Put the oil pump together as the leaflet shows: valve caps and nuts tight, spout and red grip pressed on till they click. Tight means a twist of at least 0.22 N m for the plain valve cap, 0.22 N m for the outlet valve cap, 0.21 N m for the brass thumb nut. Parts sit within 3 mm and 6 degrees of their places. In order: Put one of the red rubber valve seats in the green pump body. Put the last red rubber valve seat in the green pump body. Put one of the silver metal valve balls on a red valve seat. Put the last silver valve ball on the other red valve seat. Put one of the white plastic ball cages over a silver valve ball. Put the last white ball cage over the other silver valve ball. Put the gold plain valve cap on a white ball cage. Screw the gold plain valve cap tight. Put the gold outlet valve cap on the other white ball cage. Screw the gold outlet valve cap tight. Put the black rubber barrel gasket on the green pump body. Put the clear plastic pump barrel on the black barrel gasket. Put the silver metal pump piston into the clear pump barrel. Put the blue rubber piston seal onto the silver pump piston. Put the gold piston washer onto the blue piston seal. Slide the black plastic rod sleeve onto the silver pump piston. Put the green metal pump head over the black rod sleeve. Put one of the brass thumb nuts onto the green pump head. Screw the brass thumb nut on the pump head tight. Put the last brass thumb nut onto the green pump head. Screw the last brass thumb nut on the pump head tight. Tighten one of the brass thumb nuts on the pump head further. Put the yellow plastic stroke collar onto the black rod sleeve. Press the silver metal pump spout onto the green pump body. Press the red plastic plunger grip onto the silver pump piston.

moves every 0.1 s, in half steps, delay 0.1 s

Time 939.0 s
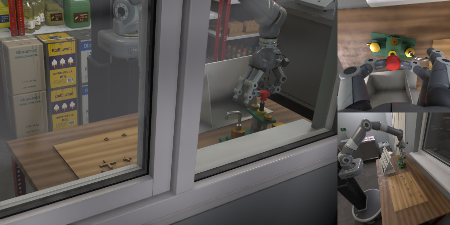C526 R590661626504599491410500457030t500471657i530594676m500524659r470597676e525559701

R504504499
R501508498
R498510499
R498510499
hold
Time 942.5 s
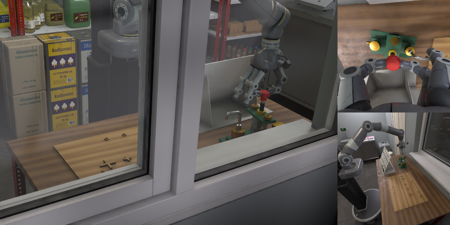C526 R591661626501600495410499456030t500471657i530594676m500524659r470597676e527562699

R500490500
R500496500
hold
hold
R500500500502500501500
R500500500504500501500
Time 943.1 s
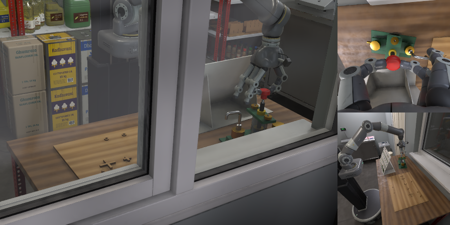C526 R591660626501600495410499456030t500471657i530594676m500524659r470597676e527562699

R500502500504500501500
R501502503504500501500
R501502503504500501500
R500502500504500501500
R498506499
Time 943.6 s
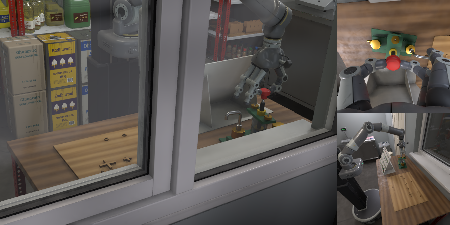C526 R591660626500600499410499456030t500471657i530594676m500524659r470597676e527564698

R498510499503500499500
R500506500
R501502498500500500500
R500500500
R497500501
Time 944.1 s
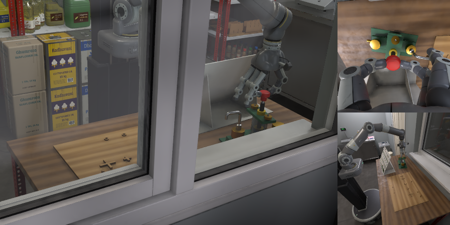C526 R591662626500600500410500456030t500471657i530594676m500524659r470597676e527565697

R497500501
R499500502
R502500501
hold
R500504500
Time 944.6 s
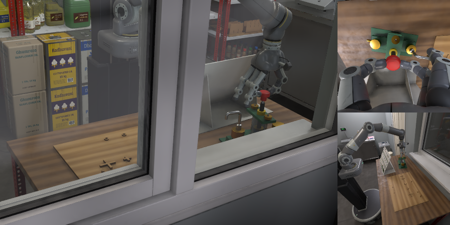C526 R591662626500600500410500456030t500471657i530594676m500524659r470597676e527565697

R498508499
hold
hold
hold
R500504500
R500510500
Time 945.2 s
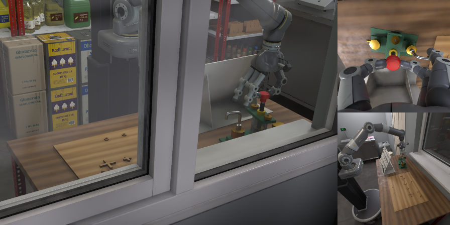C526 R591663626500600500410500456030t500471657i530594676m500524659r470597676e528565697

R500514500
R500512500
R500516500
R500520500
R500524500
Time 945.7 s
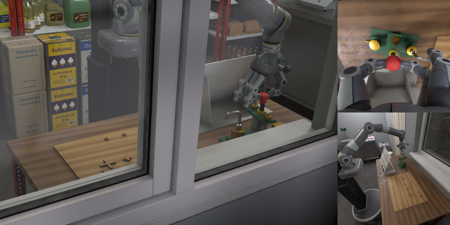C526 R591664626500600499410500456030t500471657i530594676m500524659r470597676e528566697

R498528499m500472486r500499500
R498530499
R498532499
Rr500498500
hold
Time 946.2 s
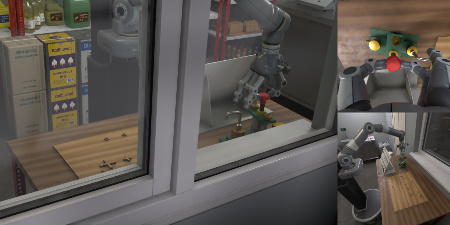C526 R591665626501600499410501456029t500471655i530594676m500524657r470594676e528566697

hold
R498516499
R498502499
R501488498
R500476500
R500468500m500471484
R500470500
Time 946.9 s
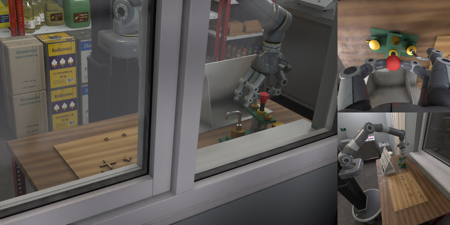C526 R591663626500600500410500456030t500471657i530594676m500524660r470594676e528565697

R500482500
R500492500
hold
hold
hold
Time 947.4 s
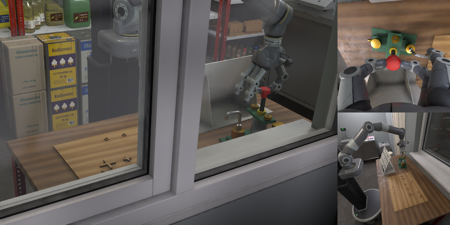C526 R591658626500600500410500456030t500471657i530594676m500524660r470594676e527564698

R500508500
R500516500
R498518499
R498516499
R499514502
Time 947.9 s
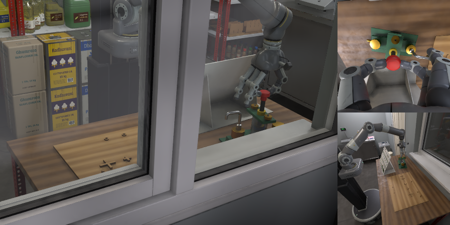C526 R591662626500600500410500456030t500471657i530594676m500524660r470594676e528565697

R500514500
R500508500
hold
hold
hold
Rt500513494m500477488
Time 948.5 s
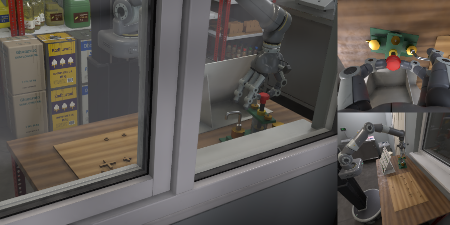C526 R591664626500600500410500456030t500471657i530594676m500524660r470594676e528566697

Rt500505498m500491497
Rt500499500m500500501
R500498500t500498500m500502500
R500484500t500497500m500503500
R500466500t500496500m500503499
R497446497t500491504i500514493m500512506r500514493
R494436494t500491506i500517491r500517491
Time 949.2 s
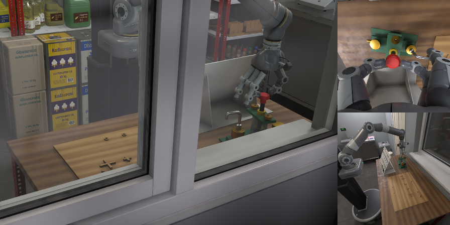C526 R591660626500600500410500456036t500468657i530594676m500527660r470594676e527564697

R487436483i500517490r500521488
R478442472t500497503i500516489r500515490
R469452460i500514490r500512491
R466460457i500511492r500509493
R467466460r500506495
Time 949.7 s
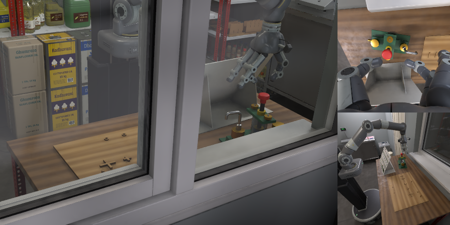C526 R585643619500600499410500456056t500459664i530621660m500538666r470620661e522562695

R473472466i500502498
R479480474r500501499
R487486483i500502498
R492492491i500503497
hold
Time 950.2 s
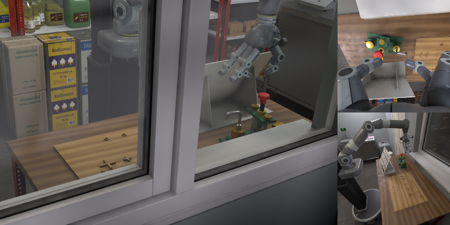C526 R579637612500600500410500456055t500460664i530622659m500538666r470625657e520563691

hold
hold
hold
hold
hold
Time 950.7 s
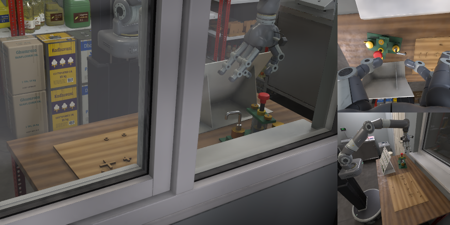C526 R579637611500600500410500456055t500460663i530622659m500538666r470625657e520563691

hold
hold
hold
hold
hold
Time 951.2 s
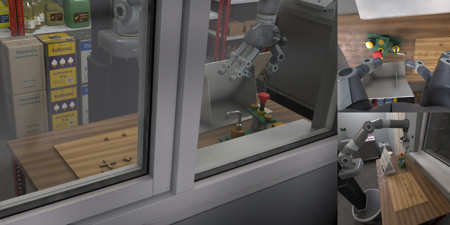C526 R579637611500600500410500456055t500460663i530622659m500538666r470625657e520563691

done
